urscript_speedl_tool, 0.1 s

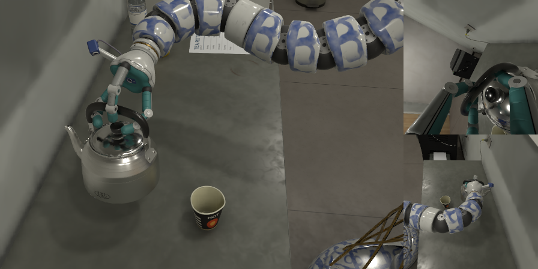R -168 480 549, -32 25 -91, 8 97 23, 42, tips 0 13 133, 28 24 146, -27 24 146. Camera 1529, 0 69 72, 100 0 0

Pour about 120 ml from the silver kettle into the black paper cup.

speedl(in_tool([-0.186, -0.023, -0.027, 0.00, 0.00, 0.00]), a=5)
rq_move(170)
set_thumb([0.000, 0.000, 0.000])
set_index([0.000, 0.000, 0.000])
set_middle([0.000, 0.000, 0.000])
